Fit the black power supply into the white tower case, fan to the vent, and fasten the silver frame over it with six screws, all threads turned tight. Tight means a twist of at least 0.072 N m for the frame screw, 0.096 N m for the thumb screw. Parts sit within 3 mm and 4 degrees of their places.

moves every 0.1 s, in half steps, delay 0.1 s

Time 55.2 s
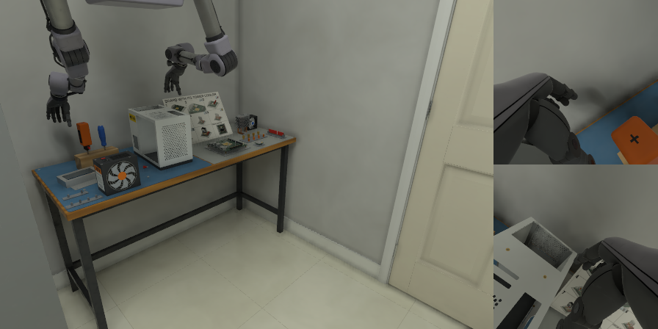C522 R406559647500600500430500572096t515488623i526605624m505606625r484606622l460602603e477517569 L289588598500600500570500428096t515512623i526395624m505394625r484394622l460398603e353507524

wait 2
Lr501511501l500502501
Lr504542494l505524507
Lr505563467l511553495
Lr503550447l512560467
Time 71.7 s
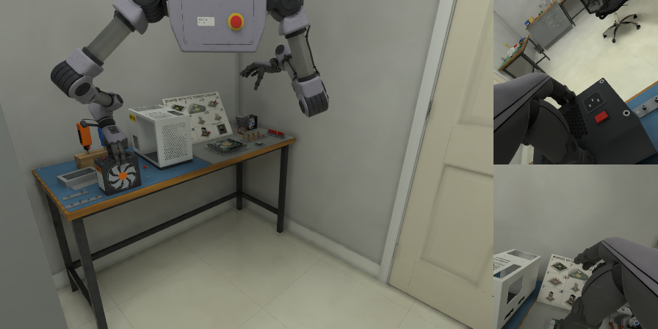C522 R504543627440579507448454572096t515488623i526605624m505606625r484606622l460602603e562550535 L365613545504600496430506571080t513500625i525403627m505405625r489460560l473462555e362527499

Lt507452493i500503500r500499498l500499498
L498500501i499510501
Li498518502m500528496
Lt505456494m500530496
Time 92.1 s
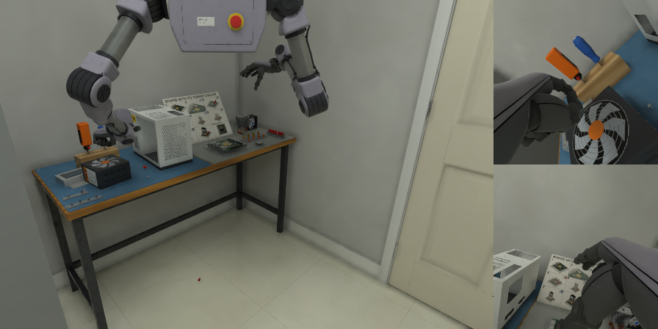C522 R504543627440579507448454572096t515488623i526605624m505606625r484606622l460602603e562550535 L349609561467594497570522432000t533421594i526390621m505460564r489462559l473464555e390531474

L501484510440516514500
L501486512437520511500
L499488513437522504500
L497490511438522500500
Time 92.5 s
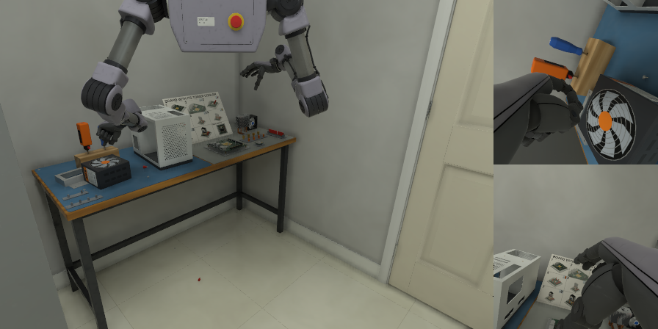C522 R504543627440579507448454572096t515488623i526605624m505606625r484606622l460602603e562550535 L349605562456580459558491419000t533422595i526390621m505460564r489462559l473464554e394540484

L497494511440524493500
L496496509443526488500
L496498509446528485500
L496500509452528484500
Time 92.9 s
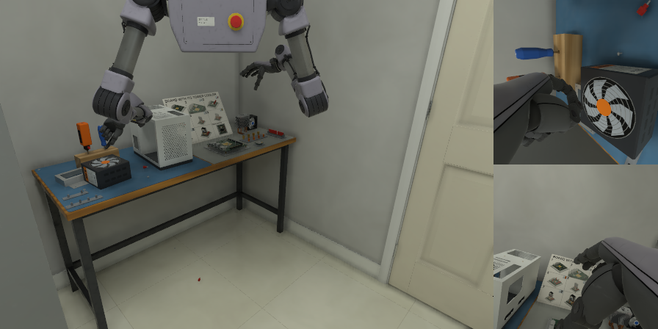C522 R503543627440579507448454572096t515488623i526605624m505606625r484606622l460602603e562550535 L348603563452563439541454421000t533422595i526390621m505460564r489462559l473464554e393545496

L498502507460524484500
L498502507467520484500
L497502505468522482500
L497504505465528476500
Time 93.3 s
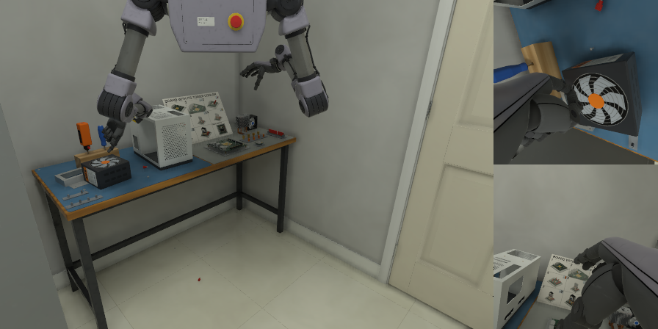C522 R504543627440579507448454572096t515488623i526605624m505606625r484606622l460602603e562550535 L347603564449552432521431431000t533422595i526390621m505460564r489462559l473464554e392547504

L497504505463534470500
L497506505464536466500
L497506505465538462500
L497506505469540461500
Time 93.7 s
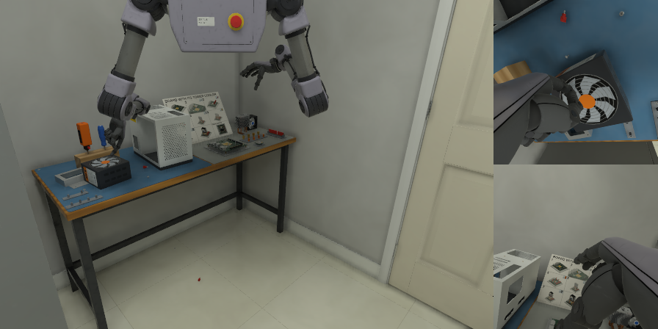C522 R504543627440579507448454572096t515488623i526605624m505606625r484606622l460602603e562550535 L347604565443547433487414450000t533422595i526390621m505460564r489462559l473464554e388547511

L499508502473542460500
L498508501477542459500
L498508501480542458500
L496506501484542457500
